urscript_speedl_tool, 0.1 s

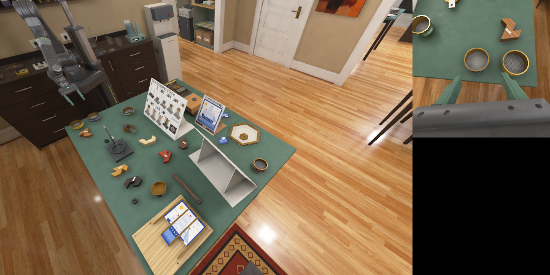R -981 762 1087, 46 81 -35, -60 0 -80, 74. Base. Camera 1728, -1 73 68, 100 1 0

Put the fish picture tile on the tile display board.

speedl(in_tool([0.002, -0.004, 0.000, 0.00, 0.00, 0.00]), a=5)
rq_move(83)
set_base([-0.101, 0.061, -0.10])
